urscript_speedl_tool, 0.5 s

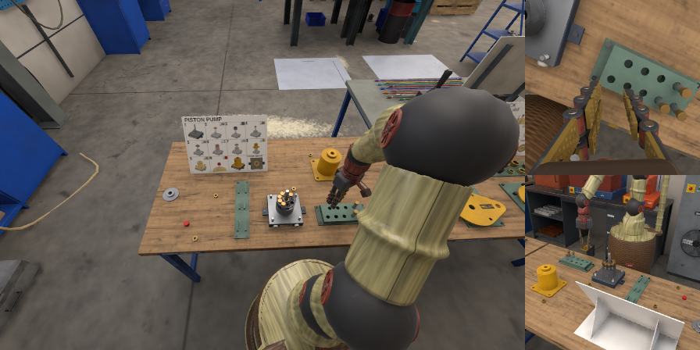R 300 733 435, -1 100 -1, 87 1 49, 28. Base. Camera 1734, 0 79 61, 100 0 0

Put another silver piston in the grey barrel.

speedl(in_tool([-0.094, 0.147, 0.078, 0.01, 0.00, -0.43]), a=5)
rq_move(200)
set_base([0.000, 0.000, 0.000])
